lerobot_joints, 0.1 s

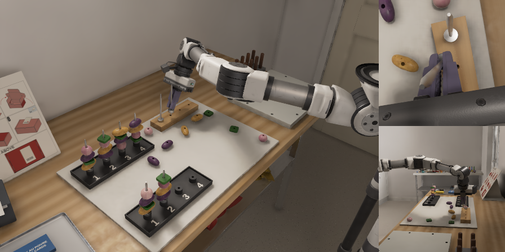R joints -19 95 103 69 -79 -95 53, 876 -64 917, 10 42 -90, 98 -21 1, 5. Torso joints 670. Base. Camera 304 924 1643, 36 -73 -58, -88 -47 5
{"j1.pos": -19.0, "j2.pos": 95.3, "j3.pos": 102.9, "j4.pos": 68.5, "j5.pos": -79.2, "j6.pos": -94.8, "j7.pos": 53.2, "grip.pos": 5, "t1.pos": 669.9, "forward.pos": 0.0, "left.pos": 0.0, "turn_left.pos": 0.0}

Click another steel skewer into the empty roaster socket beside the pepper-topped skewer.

{"j1.pos": -28.1, "j2.pos": 96.9, "j3.pos": 102.0, "j4.pos": 79.9, "j5.pos": -79.3, "j6.pos": -95.2, "j7.pos": 50.9, "grip.pos": 0, "t1.pos": 670.6, "forward.pos": 0.1, "left.pos": 0.2, "turn_left.pos": 0.0}
